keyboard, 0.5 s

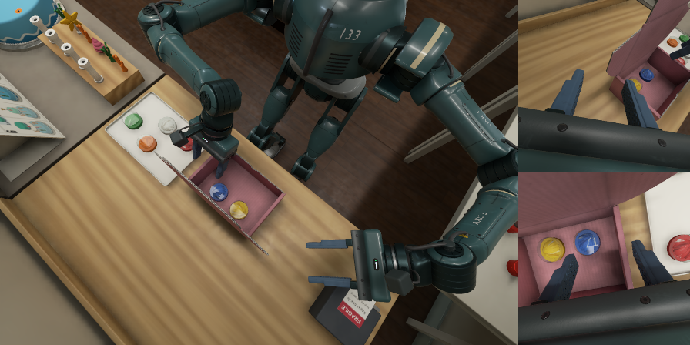R -110 565 206, -25 92 -30, -76 0 65, 69. L 123 474 -25, -89 46 0, 1 1 100, 50. Base. Camera 698, 3 95 31, 100 -3 0

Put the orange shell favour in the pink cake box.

R> a89 f14 w66 i3 l3
